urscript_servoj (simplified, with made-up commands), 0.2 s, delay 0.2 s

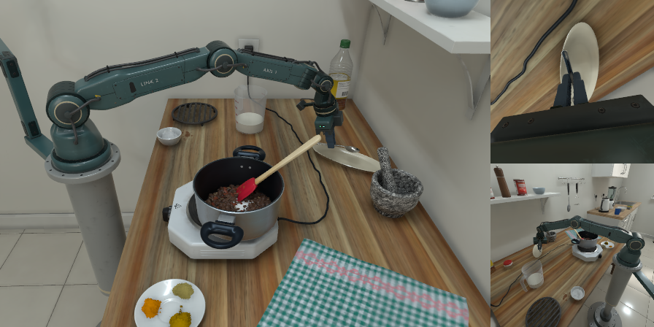R joints 27 74 39 4 50 41, 639 -344 65, 24 -17 -95, 93 33 18, 6. Camera -301 -811 678, 61 55 -57, 67 -74 2
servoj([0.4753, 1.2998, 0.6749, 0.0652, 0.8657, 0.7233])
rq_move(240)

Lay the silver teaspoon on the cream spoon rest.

servoj([0.4820, 1.3925, 0.5864, -0.0067, 0.7809, 0.8329])
rq_move(255)
